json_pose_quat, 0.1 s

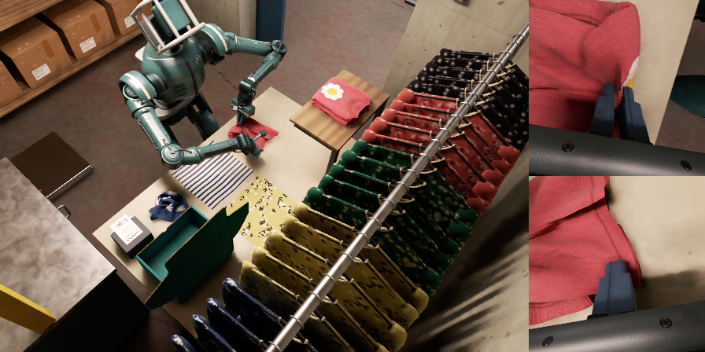R 449 70 20, -12 51 -85, 99 0 -14, 0. L 298 123 45, 0 -26 -97, -100 -1 0, 8. Base. Camera 1175 -751 1501, -34 42 -84, 75 66 3
{"right": {"position": [0.449, 0.070, 0.020], "rotation": [0.233, -0.693, -0.668, -0.139], "gripper": 0.000}, "left": {"position": [0.298, 0.123, 0.045], "rotation": [0.092, 0.704, -0.698, 0.091], "gripper": 0.008}, "base": [0.000, 0.000, 0.000]}

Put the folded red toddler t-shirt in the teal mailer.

{"right": {"position": [0.449, 0.070, 0.016], "rotation": [0.232, -0.693, -0.668, -0.137]}, "left": {"position": [0.294, 0.123, 0.049], "rotation": [0.093, 0.704, -0.698, 0.090], "gripper": 0.007}}
